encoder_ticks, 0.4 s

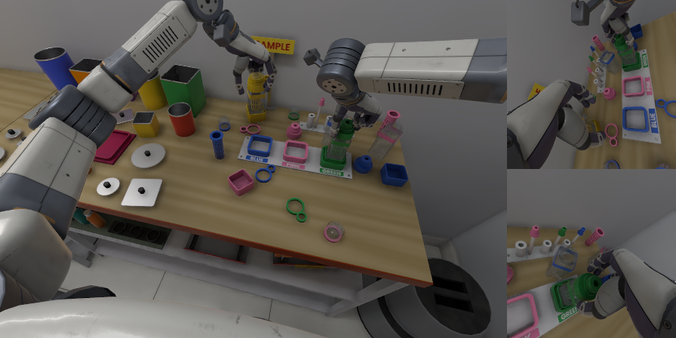R joints 107 18 -114 89 74 -89 118, 615 -112 132, 0 0 -100, 67 -74 0, 57, tips 15 11 124, 24 82 126, 6 82 126, -10 40 66, -22 39 59. L joints 76 33 -54 77 85 -79 -23, 650 139 193, 1 0 -100, -50 87 0, 54, tips 15 -12 124, 23 -81 125, 7 -81 125, -10 -40 66, -21 -39 60. Torso joints 647. Base. Camera 123 18 531, 60 14 -78, 23 -97 0
3266,2258,756,3064,2885,1030,3394,57,15,11,124,24,82,126,6,82,126,-10,40,66,-22,39,59,2910,2420,1433,2919,3012,1146,1791,54,15,-12,124,23,-81,125,7,-81,125,-10,-40,66,-21,-39,60,647,0,0,2048

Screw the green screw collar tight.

3284,2430,745,3198,2801,1383,2894,56,15,11,124,24,83,126,6,83,125,-10,40,66,-21,39,59,2910,2420,1432,2918,3012,1146,1791,54,15,-12,124,23,-81,125,7,-82,125,-10,-40,65,-21,-39,59,647,0,0,2048
